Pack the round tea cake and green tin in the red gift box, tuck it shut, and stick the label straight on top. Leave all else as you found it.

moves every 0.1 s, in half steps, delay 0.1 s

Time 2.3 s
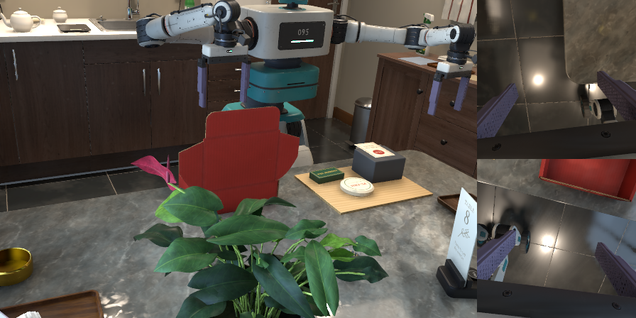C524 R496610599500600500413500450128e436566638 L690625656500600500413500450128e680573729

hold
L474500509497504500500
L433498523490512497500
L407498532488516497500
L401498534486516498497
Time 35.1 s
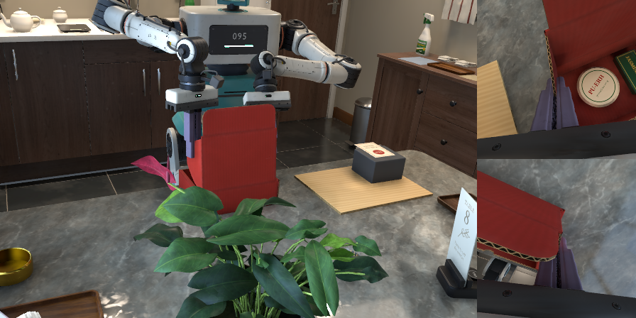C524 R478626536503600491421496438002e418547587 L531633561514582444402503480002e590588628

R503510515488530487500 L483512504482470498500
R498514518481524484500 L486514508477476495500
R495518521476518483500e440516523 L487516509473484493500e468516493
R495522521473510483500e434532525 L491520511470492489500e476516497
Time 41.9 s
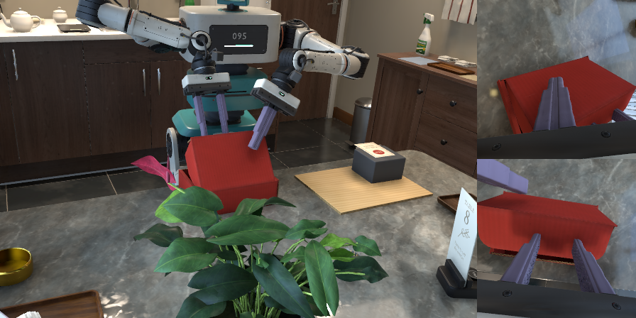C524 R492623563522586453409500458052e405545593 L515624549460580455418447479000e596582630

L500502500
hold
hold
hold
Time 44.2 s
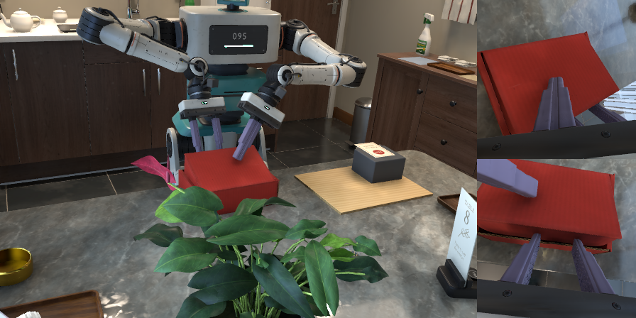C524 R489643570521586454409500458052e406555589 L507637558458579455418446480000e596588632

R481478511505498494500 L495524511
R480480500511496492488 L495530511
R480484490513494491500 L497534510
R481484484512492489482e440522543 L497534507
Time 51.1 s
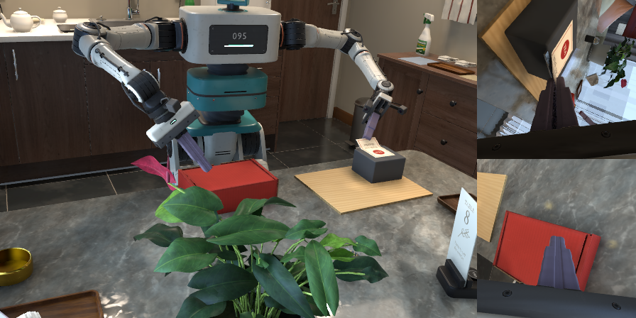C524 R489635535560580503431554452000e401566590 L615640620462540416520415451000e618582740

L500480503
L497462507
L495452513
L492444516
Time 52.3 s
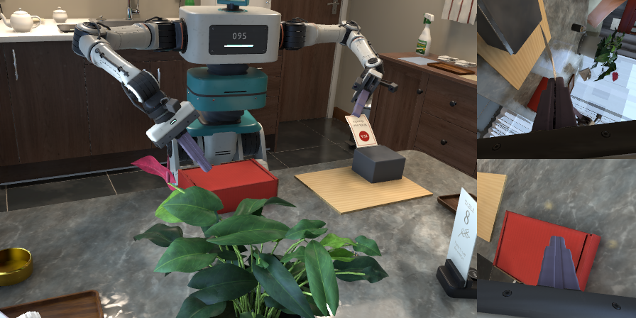C524 R489635535560580503431554452000e401566590 L599620613462539416520415451000e617574742

L446500452
L466500470
L478500479
L479502481
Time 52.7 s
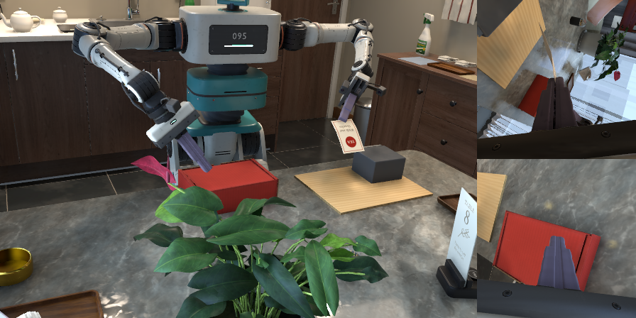C524 R489635535560580503431554452000e401566590 L588620603463540416520415451000e625571730

L479502481500498500500
L478500479
L476500480
L476500480
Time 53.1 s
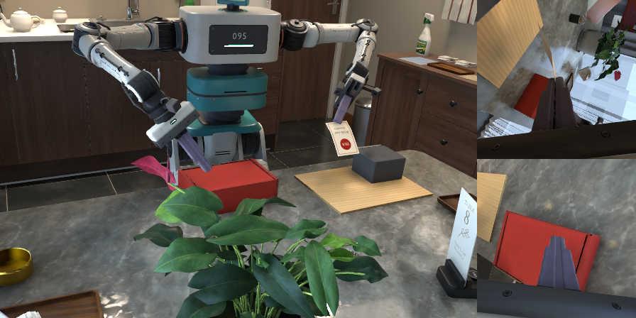C524 R489635535560580503431554452000e401566590 L583620598463539416521415451000e628570723

L476500480
L476500480
L477502482
L477500482
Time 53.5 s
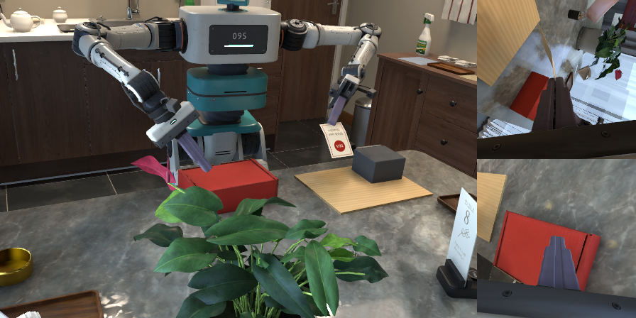C524 R489635535560580503431554452000e401566590 L578620594463540416521415451000e630573717

L476500480
L462502471500498500500
L437502457
L420500447500498500500e501574408
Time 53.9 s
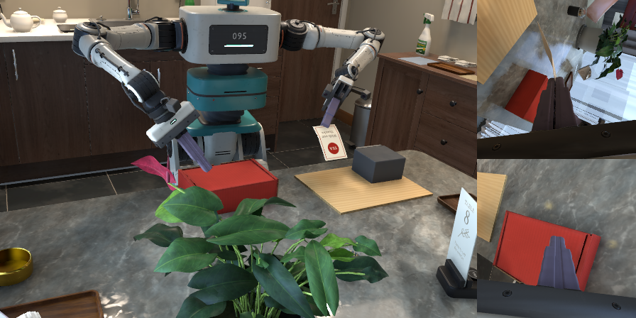C524 R489635535560580503431554452000e401566590 L571621589464540416521415451000e632577709

L413500447e487592403
L412502452500498500500e471602405
L411500455e452608406
L409502459500496500500e434612412
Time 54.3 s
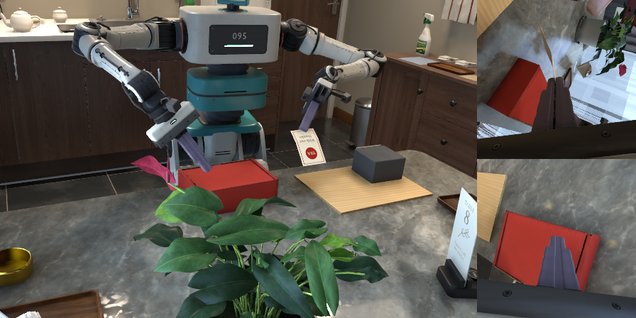C524 R489635535560580503431554452000e401566590 L554621579464540416521415451000e629595688

L404502463e416612417
L404502465e402600425
L402502467e394586431
L402502469498498501500e396562434
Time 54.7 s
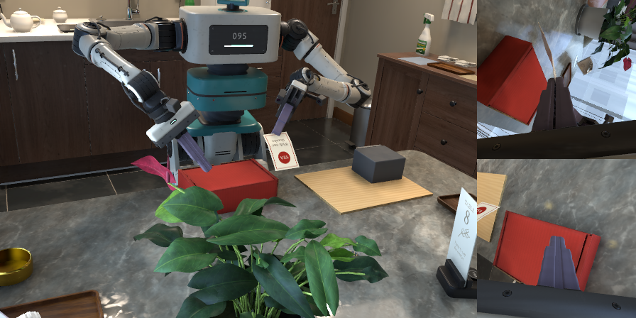C524 R489635535560580503431554452000e401566590 L531621569466540415522415451000e611619669

L400502471e405538435
L400500471499498498500e394534445
L400500471500498500500e387532455
L426502479
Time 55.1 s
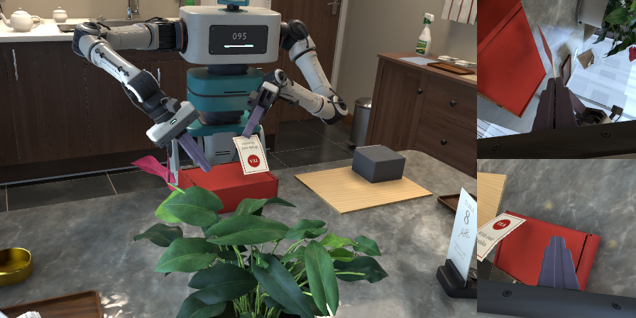C524 R489635535560580503431554452000e401566590 L510622562467539414523415452000e588629656

L469500490
hold
L501500502
hold
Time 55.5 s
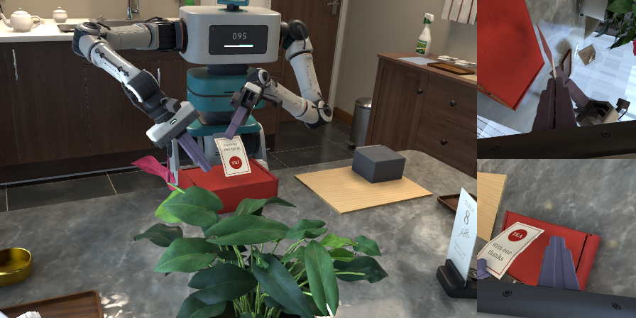C524 R489635535560580503431554452000e401566590 L500622559467540414523415452000e578632652

R509502506 L500514503
R524502513500498500500 L497536507
R536502516 L495546511
R537502518500498500500 L492546516
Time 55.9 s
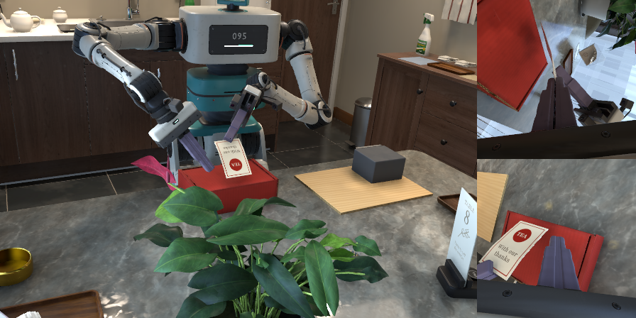C524 R491635537560580503431554452000e402566590 L500625560467539414523415452000e578633654

R538504519 L490542520e483528542
R537508518500498500500 L491540519e480530544
R536512519 L492536516e489520533
R537518518 L494530512
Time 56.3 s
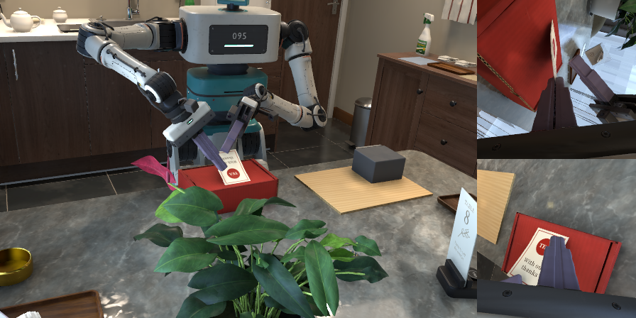C524 R499636540560580504431554451000e406565588 L498634563467539414523415452000e575639663

R538522519 L497524510
R538526519e520504490 L499520506
R528532515e519506492 L500514503
R512538506e513516493 L498506501500500500512
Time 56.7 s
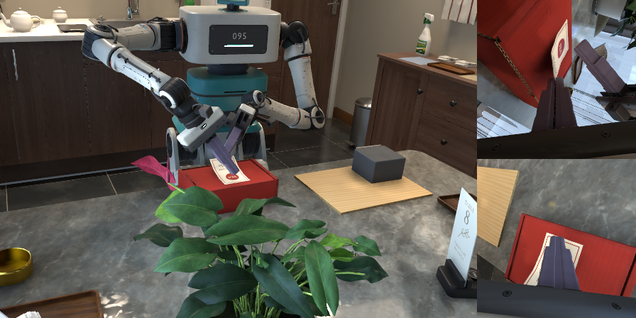C524 R508641545560580504432554450000e410566586 L497640566467539414523415452000e575641667

R500532500e503516498
Re500506500
R499514498500500500500
hold
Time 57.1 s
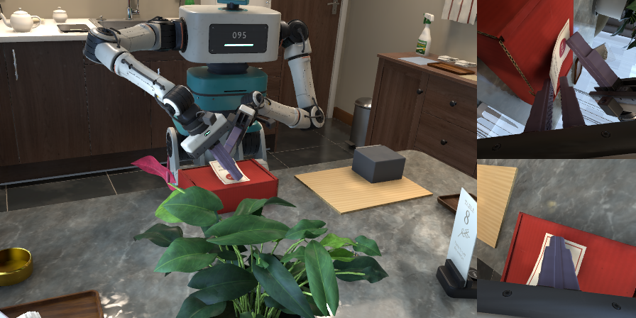C524 R509645545560580504432554450000e411568585 L497641566467539414523415453012e575641667

R499502498 L497492507
R499486498 L492484520
R490482520 L495476528
R474492553e456482521 L505470528
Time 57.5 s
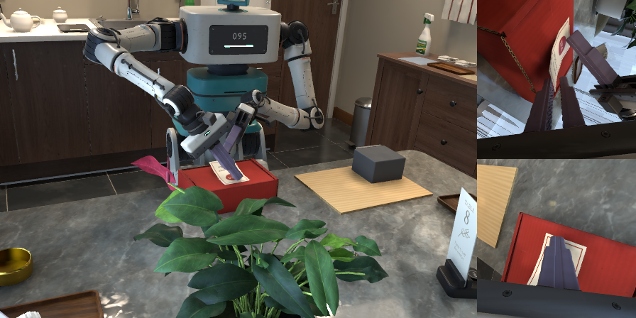C524 R509645545560580505432554451000e411568585 L497640567467539414523415452012e574642668

R473510551e464486518 L525468524
R487524524e487500507 L540466521500500500512
R498524504e502510499 L546466519
Re502508499 L547464518500500500528e541486503
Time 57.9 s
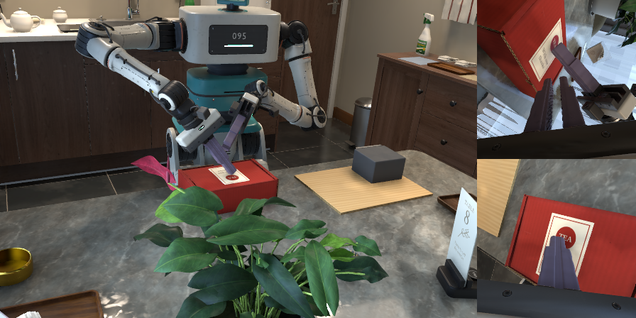C524 R505644554560580504432554450000e405565588 L499634573467539414523415452012e578641669

R500500503 L547466518e542482504
R500482503 L547466518e539482506
R489480523 L535476514e528486505
R476492552 L515488507
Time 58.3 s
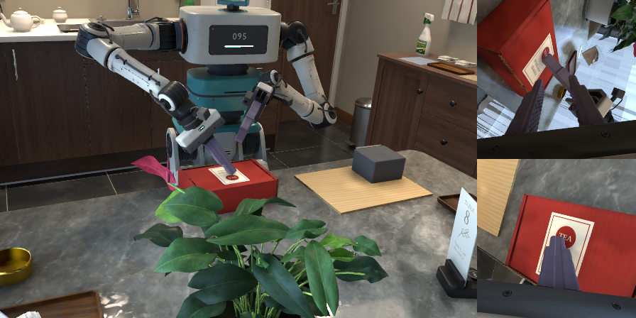C524 R505644554560580504432554451000e404565588 L511625578467539414523415452040e587638671

R474512550
R487524524 L499500498
R498522504
R500512500
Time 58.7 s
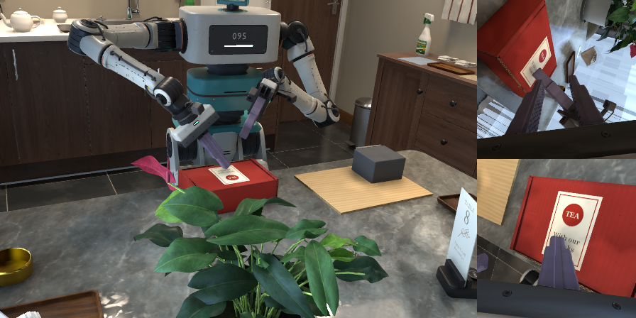C524 R501645562560580504432554450000e398565592 L513623579467539414523415452040e589637671

R500498500
R500480500501498502513
R483460500
R456446500500500500527
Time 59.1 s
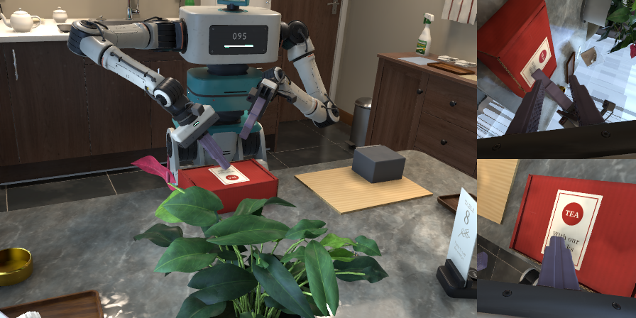C524 R501645562560580505432554450000e398565592 L513623579467539414523415452040e589637671

R437442501e445488544
R432442502500500500524e448490547
R433442499e454496545
R432444502e458504545
